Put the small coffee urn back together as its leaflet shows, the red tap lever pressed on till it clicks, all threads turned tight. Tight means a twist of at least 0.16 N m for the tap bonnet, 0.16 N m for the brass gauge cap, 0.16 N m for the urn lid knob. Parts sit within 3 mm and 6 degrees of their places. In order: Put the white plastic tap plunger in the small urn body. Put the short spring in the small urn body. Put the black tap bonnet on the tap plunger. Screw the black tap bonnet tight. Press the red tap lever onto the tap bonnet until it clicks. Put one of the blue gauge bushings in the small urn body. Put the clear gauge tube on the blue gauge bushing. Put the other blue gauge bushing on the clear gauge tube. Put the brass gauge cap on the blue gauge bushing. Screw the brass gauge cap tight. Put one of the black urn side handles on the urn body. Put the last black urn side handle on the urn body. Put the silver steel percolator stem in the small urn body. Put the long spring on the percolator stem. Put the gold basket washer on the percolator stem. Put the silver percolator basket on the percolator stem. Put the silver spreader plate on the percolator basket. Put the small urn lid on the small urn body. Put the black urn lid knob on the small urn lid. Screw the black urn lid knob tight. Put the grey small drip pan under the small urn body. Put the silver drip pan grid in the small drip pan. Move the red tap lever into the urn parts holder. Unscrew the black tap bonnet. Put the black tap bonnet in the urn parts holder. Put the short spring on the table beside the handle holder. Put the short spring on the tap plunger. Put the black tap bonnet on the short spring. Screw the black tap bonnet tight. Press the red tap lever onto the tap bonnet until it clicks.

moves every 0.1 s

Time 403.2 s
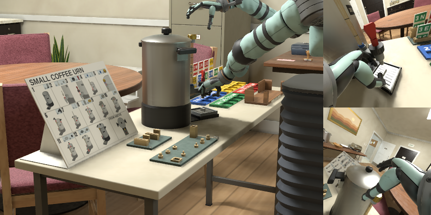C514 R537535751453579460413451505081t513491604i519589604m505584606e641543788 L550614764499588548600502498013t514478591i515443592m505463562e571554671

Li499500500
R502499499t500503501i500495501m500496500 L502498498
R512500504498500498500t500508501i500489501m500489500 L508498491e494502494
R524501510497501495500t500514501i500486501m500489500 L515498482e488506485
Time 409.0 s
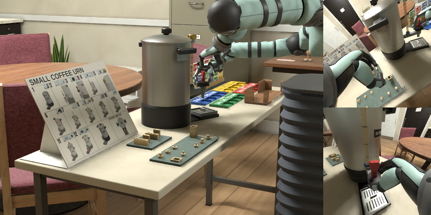C514 R544600769488574434402500518028t513519605i520559605m505560605e643561778 L543574680512597523588500453013t514478591i514443592m505463562e542519586

R505499495500503500500
R508499489500506500500
R510499484500507500500
R511499480500507500500
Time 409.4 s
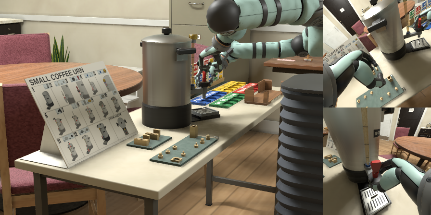C514 R546600766482575436404500528028t511520604i520559606m504562606e649562779 L542574680512597523588500453013t514478591i514443592m505463562e542519586

R512499476500508500500
R511499474499509500500
R509500472499509500500
R507500471499509500500
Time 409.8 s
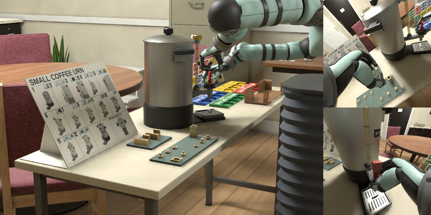C514 R550600757473575440409500541027t511520604i520558605m504561605e656564779 L543574680512597523588500453013t514478591i514443592m505463562e542519586

R506499470499510501500
R505499469499510501500
R503499469500510500500
R503499469500510500500
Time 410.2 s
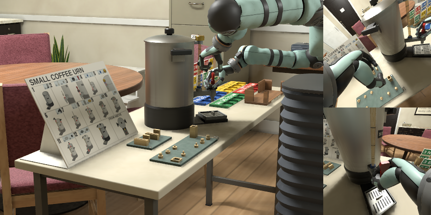C514 R551600746463575445417499555000t514541598i519546602m505555604e660573771 L543574680512597523588500453013t514478591i514443592m505463562e542519586

R505500473499510500500t502519490i498489496m499475490
R505499474499510500500t502512494i498488496m499485494
R504500473500510500500t503512494
R503501476501509499500t504513493i499486495m502490496
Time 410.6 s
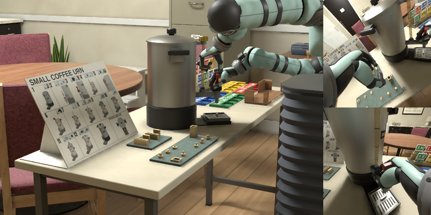C514 R552600738455573450426500567000t513544598i518546603m503545601e662582758 L543574680512597523588500453013t514478591i514443592m505463562e542519586

Rt504515491i499485494m502490496
Rm501489496
Rt504516491i497485494m500490496
Rt502514492i498486494m498492497
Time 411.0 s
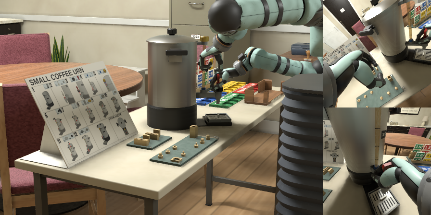C514 R553600736454574451428500569000t515542599i519545604m506542602e661584754 L543574680512597523588500453013t514478591i514443592m505463562e542519586

Rt500508496i499489497m498495499
R500499500500500500500t498490505i500502502m499506504
R501499500t498491505i500500502
Ri500499501
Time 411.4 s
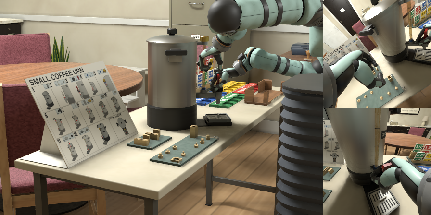C514 R552600736454574451428500569000t513536603i521545606m505546605e661584754 L543574680512597523588500453013t514478591i514443592m505463562e542519586

Rt499498502
hold
Rt500499499i500498499m500499499
Rt500495500i500503501m501503500
